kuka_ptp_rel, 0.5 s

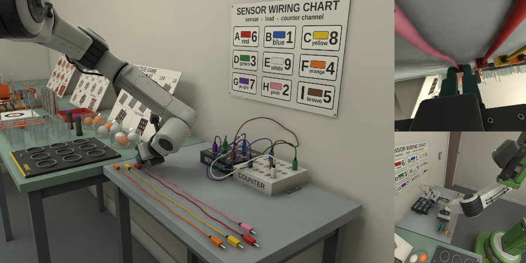R joints -60 79 127 93 -39 -101 34, 686 310 19, -8 84 -54, -100 -9 0, 11. Torso joints 483. Base. Camera 289 -680 418, 50 82 -28, 85 -52 0

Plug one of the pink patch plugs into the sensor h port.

PTP_REL {A1 -1.75, A2 2.26, A3 -4.76, A4 1.07, A5 -5.29, A6 -0.91, A7 1.55}
GRIP(0.0)
